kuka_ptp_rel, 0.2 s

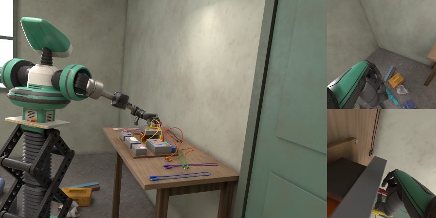R joints 70 30 -82 42 10 -102 38, 531 -509 120, -66 -66 -36, 69 -72 5, 12, tips 17 28 106, 18 65 108, 7 43 71, -10 41 63, -22 40 57. L joints 117 100 -102 126 79 -63 49, 430 353 278, 7 -29 -95, -97 -25 0, 10, tips 18 -29 106, 18 -64 108, 6 -43 74, -10 -40 66, -21 -39 60. Torso joints 310. Base. Camera -1185 -1089 545, 94 30 -16, 31 -94 9

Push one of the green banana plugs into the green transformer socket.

R: PTP_REL {A1 1.15, A2 -1.98, A3 0.13, A4 -2.47, A5 -0.02, A6 0.17, A7 -1.43}
R: GRIP(10.2)
L: PTP_REL {A1 -0.02, A2 0.02, A3 -0.03, A4 -0.10, A5 0.05, A6 0.06, A7 -0.11}
L: GRIP(10.0)
